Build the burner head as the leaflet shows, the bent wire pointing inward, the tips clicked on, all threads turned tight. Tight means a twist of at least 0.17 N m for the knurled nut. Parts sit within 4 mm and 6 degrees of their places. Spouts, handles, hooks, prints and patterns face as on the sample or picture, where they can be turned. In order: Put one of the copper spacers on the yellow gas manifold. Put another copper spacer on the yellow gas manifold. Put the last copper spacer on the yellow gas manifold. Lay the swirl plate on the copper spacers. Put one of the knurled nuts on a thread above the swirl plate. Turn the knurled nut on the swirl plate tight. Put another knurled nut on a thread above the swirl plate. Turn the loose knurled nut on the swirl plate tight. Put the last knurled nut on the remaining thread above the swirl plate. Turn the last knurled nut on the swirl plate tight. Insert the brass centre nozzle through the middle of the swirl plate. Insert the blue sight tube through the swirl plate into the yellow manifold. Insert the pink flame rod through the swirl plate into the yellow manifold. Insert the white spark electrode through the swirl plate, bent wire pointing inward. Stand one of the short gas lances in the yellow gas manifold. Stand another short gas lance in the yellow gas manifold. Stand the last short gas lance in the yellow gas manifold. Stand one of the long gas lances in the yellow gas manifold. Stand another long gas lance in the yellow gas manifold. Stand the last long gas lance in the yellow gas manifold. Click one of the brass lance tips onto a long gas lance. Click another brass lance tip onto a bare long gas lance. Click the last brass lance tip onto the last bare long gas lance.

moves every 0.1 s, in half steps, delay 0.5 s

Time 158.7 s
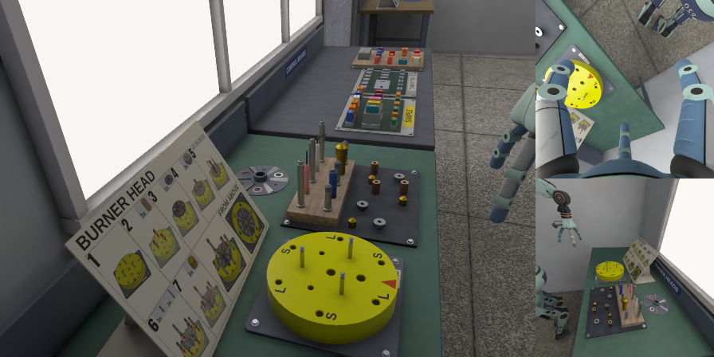C531 R591577364500600500510500400142t500418647i571541647m429541647e668487335

hold
B501499500
B503495500
B505490500
B508486500
B511482500
B514477500
B516473500
B518470500
B519468500
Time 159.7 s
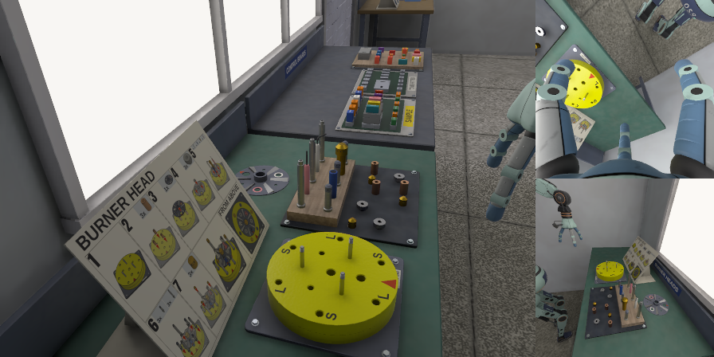C531 R589577367500600500510500400142t500418647i571541647m429541647e666487338

B520466500
B521464500
B522463501
B522463501
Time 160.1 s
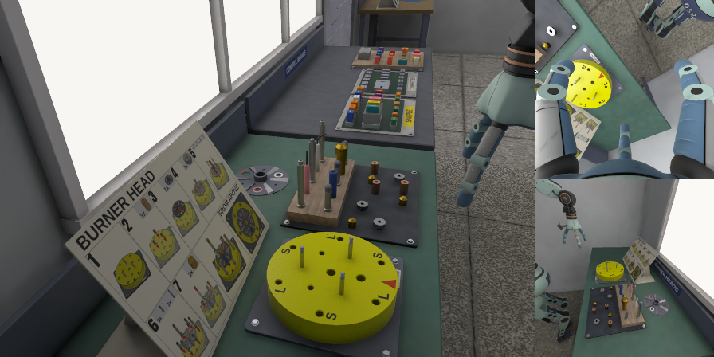C531 R582577377500600500510500400142t500418647i571541647m429541647e658487349

B522462500
B522463500
B520466500
B519468500
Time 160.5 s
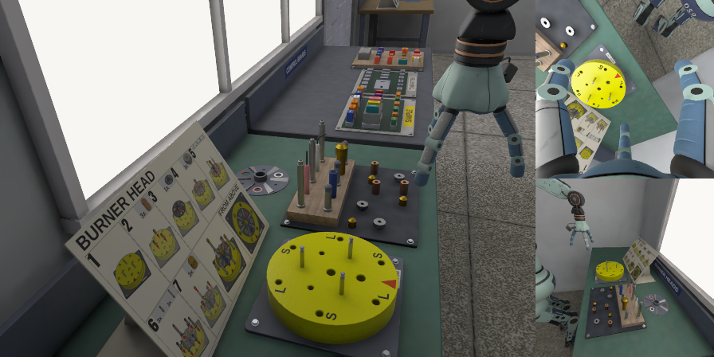C531 R571577391500600500510500400142t500418647i571541647m429541647e648487363

B517471500
B516474500
B514477500
B511481500
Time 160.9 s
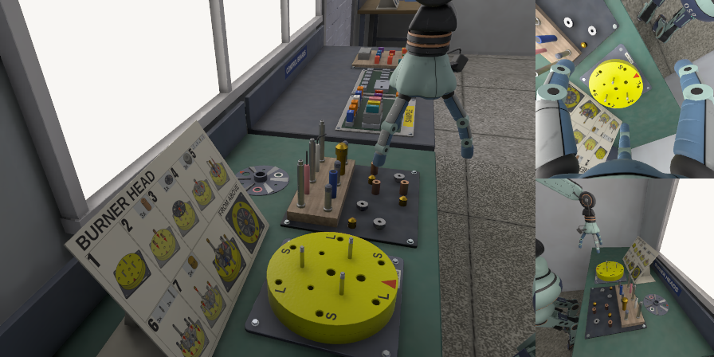C531 R560578406500600499510499400142t500418647i571541647m429541647e637487378

B508485500
B506490500
hold
hold
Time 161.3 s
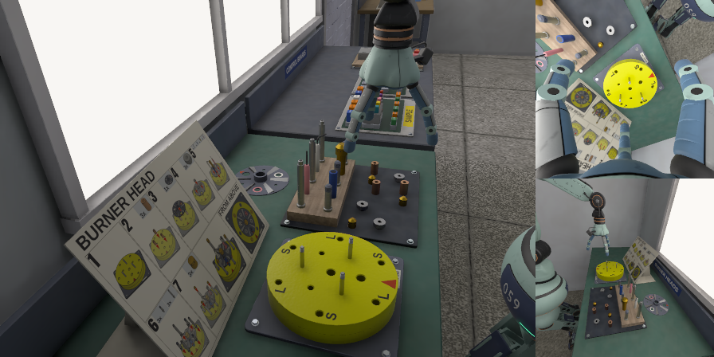C531 R552578418500600499510499400142t500418647i571541647m429541647e629487389

hold
hold
hold
hold
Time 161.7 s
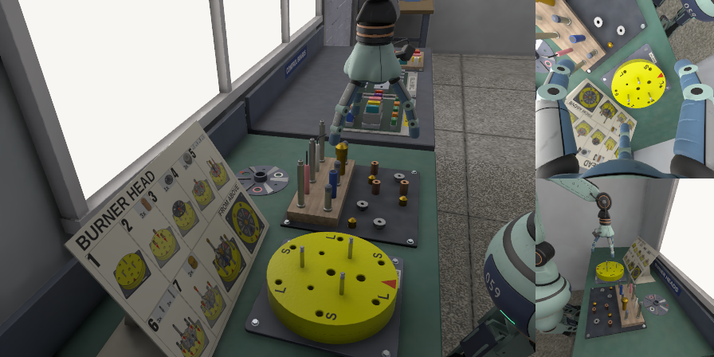C531 R548578423500600499510499400142t500418647i571541647m429541647e625487394

hold
hold
R504508510500502500500t500512500i490494500m510494500
R508520523500506500500
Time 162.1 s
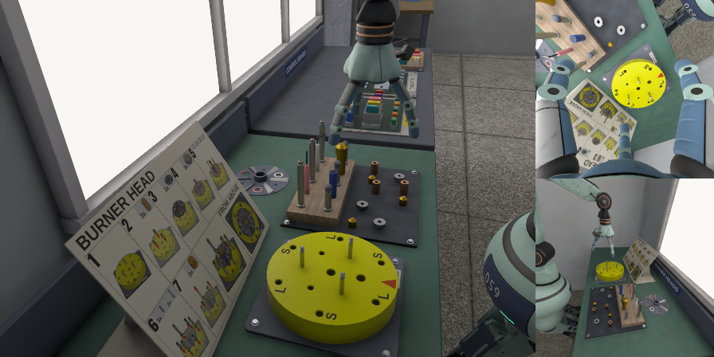C531 R548577423500600500510500400142t500418647i571541647m429541647e626487394

R517536539500510500500t500511500i491495500m509495500
R522550553500512500500t500507499i491495499m509495499
R526560563500514500500t500506500i491495500m509495500
R527564570501516499500t500505500i491495500m509495500
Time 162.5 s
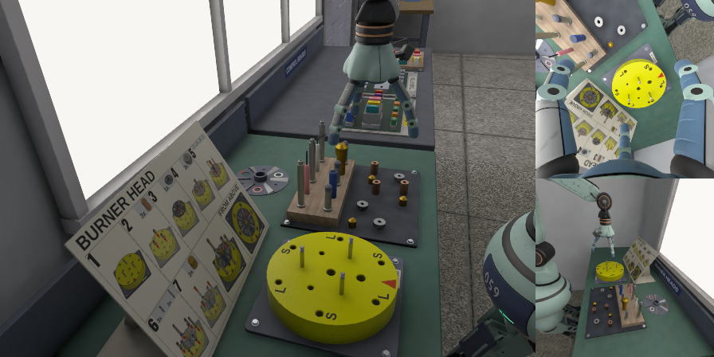C531 R548578424500600500509500400142t500420647i569540647m431540647e625487394

R529566572503516500500t500506500i490494500m510494500
R529566569501516501500t500507500i490494500m510494500
R529566569501516501500t500508500i490494500m510494500
R527566570501516499500t500508500i490494500m510494500
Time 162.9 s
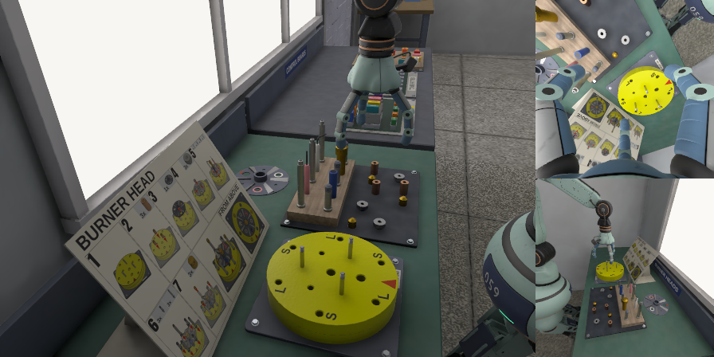C531 R553588434500600499500499400114t500434647i556532647m444532647e621487396

R526566569501516499500t500508500i490494500m510494500
R525566564503516500500t500508500i490494500m510494500
R525566559503514500500t500508500i489494500m511494500
R524566555503514500500t500511500i489494500m511494500
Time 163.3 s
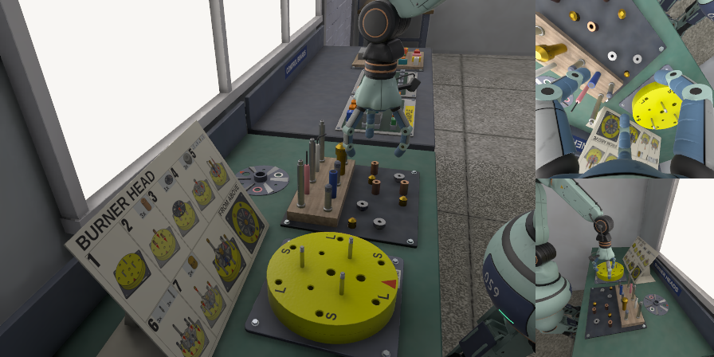C531 R560604452500600499487499401089t500443647i543525647m457525647e613489403

R518566549503514500500t500512500i490494500m510494500
R514562539503512500500t500512500i495497500m505497500
R509548524500508500500t500512500i496498500m504498500
R505532511500506500500t500503499i497499499m503499499
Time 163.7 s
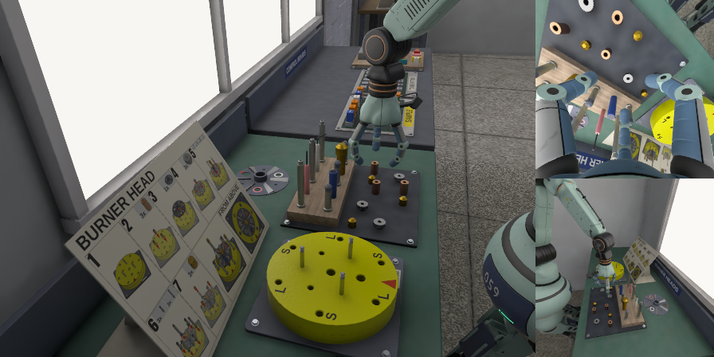C531 R565617464500600499477499403067t500451647i533519647m467519647e605494415

R501516504t500508497i487493495m513493495
Rt500505500i499500500m501500500
R499500499t500510498i490494496m510494496
Rt500518493i482489489m518489489
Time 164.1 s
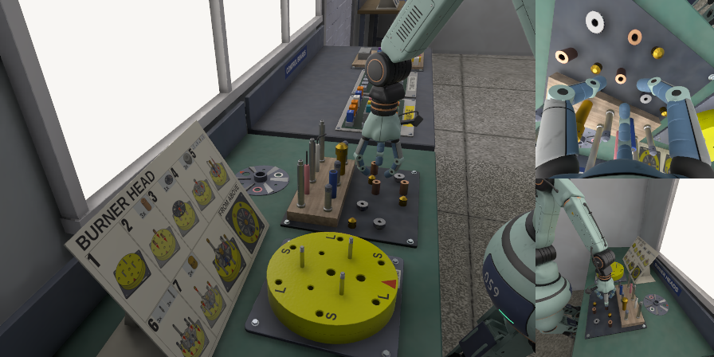C531 R569631472500600499468499405044t500466647i524514647m476514647e599500426

R500502500t500500501i505502502m495502502
R501510501
R500518503i515509507m485509507
R500528503
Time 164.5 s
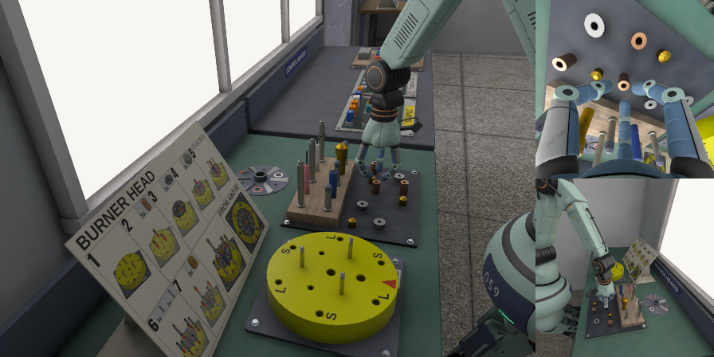C531 R569633473500600500467500406030t500473646i518511645m482511645e598501428

R500536500
R500530500
R500520500
R500510500
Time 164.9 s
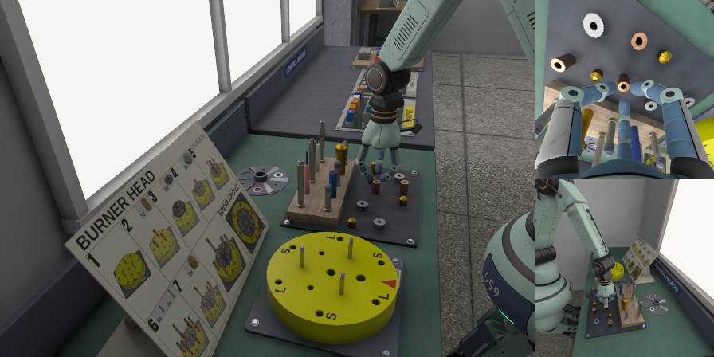C531 R569635473500600500467500406032t500475646i520511646m480511646e597502429

hold
hold
hold
Rt500512500i490494500m510494500
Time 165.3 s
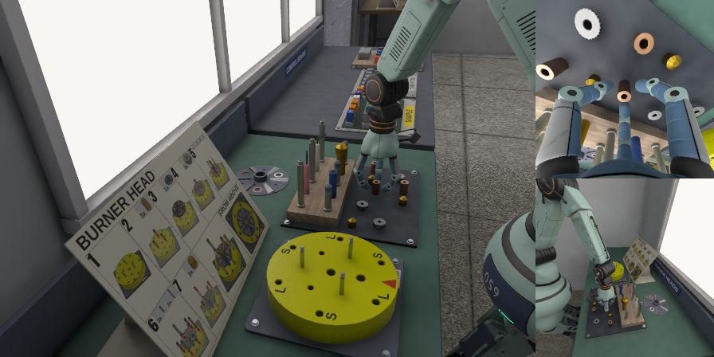C531 R569641473500600500467500406037t500474647i523513647m477513647e594505432

Rt500504499i495497498m505497498
Rt500504500i496498500m504498500
Rt500505500i495497500m505497500
Rt500504501i497498501m503498501
Rt500505500i496498500m504498500
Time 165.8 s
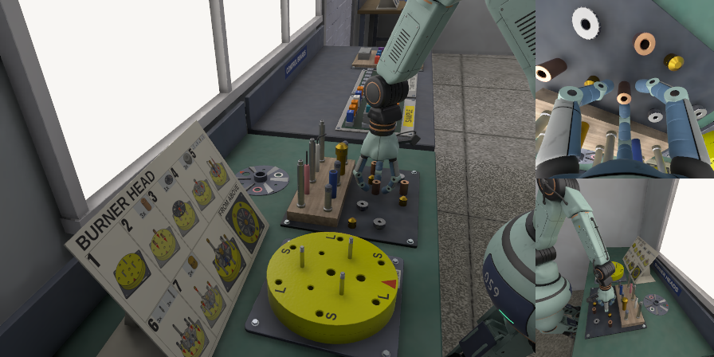C531 R569642473500600500467500406034t500475647i522512647m478512647e594505433

Rt500503498i496498497m504498497
Rt500508496i490494494m510494494
Rt500511494i485491491m515491491
Rt500511494
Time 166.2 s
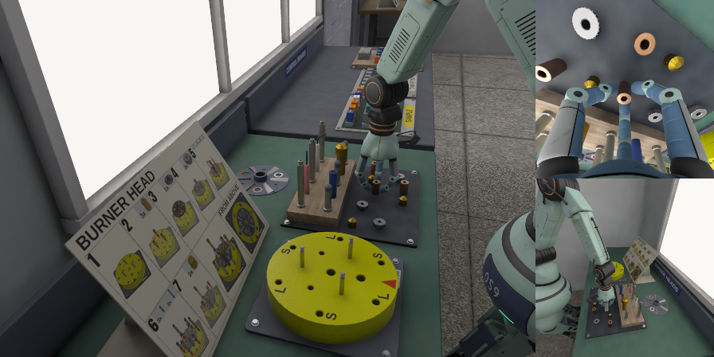C531 R569642473500600500467500406019t500483647i515509647m485509647e594505433

R500492500t500511494
R499478499
R495460486
R487444463
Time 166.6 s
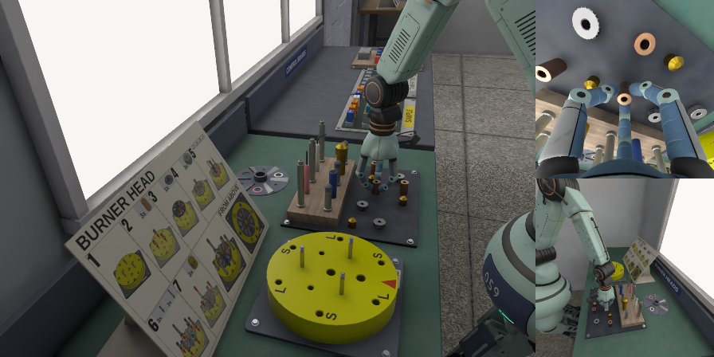C531 R569642473500600500467500406015t500484646i513508646m487508646e594505433

R479442440
R473448421
R467458413
R467466410
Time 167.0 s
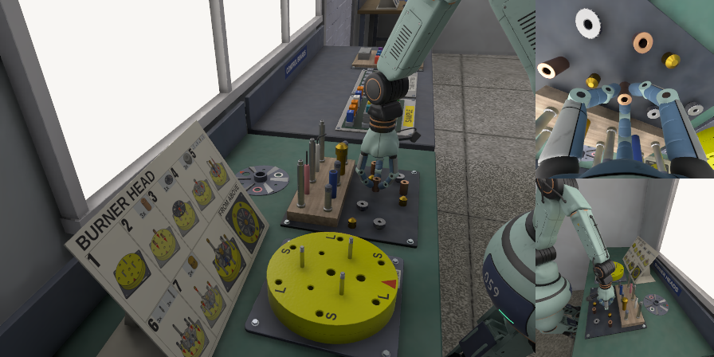C531 R568637472500600500467500406015t500485646i513507646m487508646e596502429

R465470407
R465474407
R465478407
R465478404
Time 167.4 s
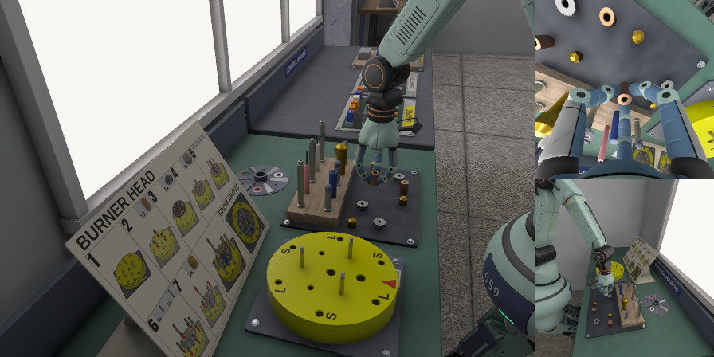C531 R563626457500600501467501406015t500485646i513507646m487508646e601495415

R465478404
R463478405
R465480407
R463478405
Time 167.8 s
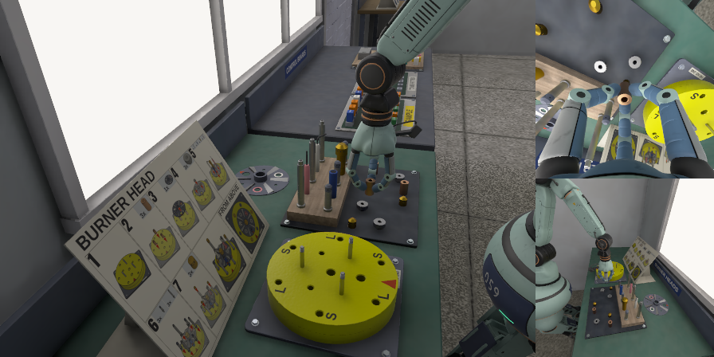C531 R555620436500600501467501406015t500485646i513507646m487508646e605492405

R463478405
R463482405
R465486407
R463490408
